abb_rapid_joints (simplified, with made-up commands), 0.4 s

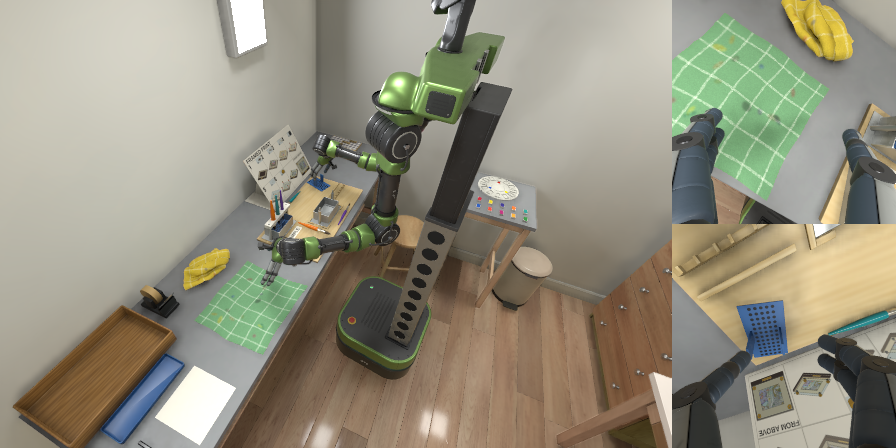R joints -11 11 88 -38 -100 -67, 576 -195 915, 29 2 -96, 21 97 9, 74, tips 0 -46 146, 12 45 147, -12 45 147. L joints 56 -10 112 55 -94 66, 400 461 951, 47 16 -87, 54 -83 14, 126, tips 0 75 145, 12 -74 147, -12 -74 147. Torso joints 735. Base. Camera -166 1011 1906, 33 -64 -69, -87 -50 4
T_ROB_R: MoveAbsJ [-11.2,11.3,88.2,-38.3,-99.6,-66.6], v10, fine, tool0;
T_ROB_R: g_MoveTo 73.8;
T_ROB_R: Set_thumb [0.0,-46.0,145.5];
T_ROB_R: Set_index [11.5,44.9,146.8];
T_ROB_R: Set_middle [-11.5,44.9,146.8];
T_ROB_L: MoveAbsJ [56.2,-10.0,112.0,54.8,-93.9,65.9], v10, fine, tool0;
T_ROB_L: g_MoveTo 126.1;
T_ROB_L: Set_thumb [0.0,75.2,145.4];
T_ROB_L: Set_index [11.5,-74.1,146.5];
T_ROB_L: Set_middle [-11.5,-74.1,146.5];
Set_torso [734.6];
Set_base [0.0,0.0,0.0];

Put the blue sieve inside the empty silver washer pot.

T_ROB_R: MoveAbsJ [-6.4,26.7,60.5,-38.2,-99.5,-73.6], v300, fine, tool0;
T_ROB_R: g_MoveTo 74.3;
T_ROB_R: Set_thumb [0.0,-46.2,145.5];
T_ROB_R: Set_index [11.5,44.6,147.0];
T_ROB_R: Set_middle [-11.5,44.6,147.0];
T_ROB_L: MoveAbsJ [56.5,-10.1,112.2,54.9,-94.2,65.7], v10, fine, tool0;
